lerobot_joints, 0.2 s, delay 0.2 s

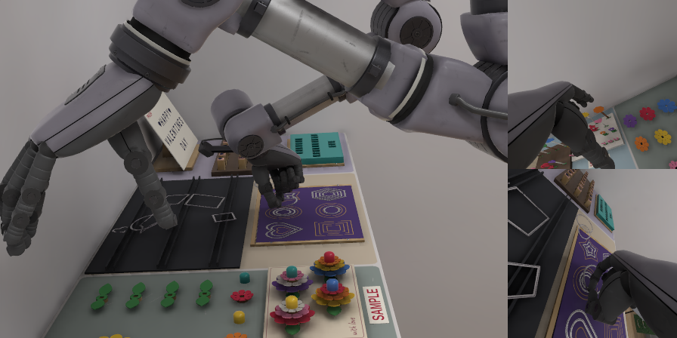R joints -22 9 87 -13 -94 120, 143 -405 21, -18 17 -97, -53 -85 -5, 0, tips 15 39 109, 21 52 109, 5 45 65, -12 42 58, -28 39 53. L joints -10 4 132 3 -85 3, 394 281 283, 0 0 -100, -100 0 0, 96, tips 15 12 123, 26 -105 124, 5 -106 125, -16 -106 122, -40 -102 103. Torso joints 742. Base. Camera 315 870 500, -9 -95 -30, -99 12 -7
{"right_j1.pos": -21.6, "right_j2.pos": 8.9, "right_j3.pos": 86.8, "right_j4.pos": -13.3, "right_j5.pos": -94.5, "right_j6.pos": 120.5, "right_grip.pos": 0, "right_thumb_x.pos": 15.5, "right_thumb_y.pos": 39.1, "right_thumb_z.pos": 108.5, "right_index_x.pos": 21.3, "right_index_y.pos": 51.5, "right_index_z.pos": 109.2, "right_middle_x.pos": 5.0, "right_middle_y.pos": 44.6, "right_middle_z.pos": 64.6, "right_ring_x.pos": -11.6, "right_ring_y.pos": 41.9, "right_ring_z.pos": 57.5, "right_little_x.pos": -27.5, "right_little_y.pos": 39.3, "right_little_z.pos": 52.6, "left_j1.pos": -10.1, "left_j2.pos": 4.0, "left_j3.pos": 132.3, "left_j4.pos": 2.7, "left_j5.pos": -85.2, "left_j6.pos": 2.7, "left_grip.pos": 100, "left_thumb_x.pos": 15.0, "left_thumb_y.pos": 12.0, "left_thumb_z.pos": 123.1, "left_index_x.pos": 25.9, "left_index_y.pos": -105.4, "left_index_z.pos": 124.4, "left_middle_x.pos": 5.0, "left_middle_y.pos": -106.2, "left_middle_z.pos": 125.3, "left_ring_x.pos": -16.1, "left_ring_y.pos": -106.4, "left_ring_z.pos": 121.7, "left_little_x.pos": -39.7, "left_little_y.pos": -102.0, "left_little_z.pos": 103.2, "t1.pos": 742.4, "forward.pos": 0.0, "left.pos": 0.0, "turn_left.pos": 0.0}

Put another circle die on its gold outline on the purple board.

{"right_j1.pos": -21.6, "right_j2.pos": 9.7, "right_j3.pos": 85.4, "right_j4.pos": -10.1, "right_j5.pos": -91.6, "right_j6.pos": 120.0, "right_grip.pos": 0, "right_thumb_x.pos": 16.4, "right_thumb_y.pos": 42.1, "right_thumb_z.pos": 106.3, "right_index_x.pos": 21.3, "right_index_y.pos": 48.4, "right_index_z.pos": 107.2, "right_middle_x.pos": 5.0, "right_middle_y.pos": 44.6, "right_middle_z.pos": 64.5, "right_ring_x.pos": -11.4, "right_ring_y.pos": 41.1, "right_ring_z.pos": 57.9, "right_little_x.pos": -27.2, "right_little_y.pos": 39.0, "right_little_z.pos": 52.9, "left_j1.pos": -10.1, "left_j2.pos": 3.9, "left_j3.pos": 132.3, "left_j4.pos": 2.7, "left_j5.pos": -85.2, "left_j6.pos": 2.7, "left_grip.pos": 100, "left_thumb_x.pos": 15.0, "left_thumb_y.pos": 12.0, "left_thumb_z.pos": 123.1, "left_index_x.pos": 25.9, "left_index_y.pos": -105.4, "left_index_z.pos": 124.4, "left_middle_x.pos": 5.0, "left_middle_y.pos": -106.2, "left_middle_z.pos": 125.3, "left_ring_x.pos": -16.1, "left_ring_y.pos": -106.4, "left_ring_z.pos": 121.7, "left_little_x.pos": -39.7, "left_little_y.pos": -102.0, "left_little_z.pos": 103.2, "t1.pos": 742.4, "forward.pos": 0.0, "left.pos": -0.1, "turn_left.pos": 0.0}
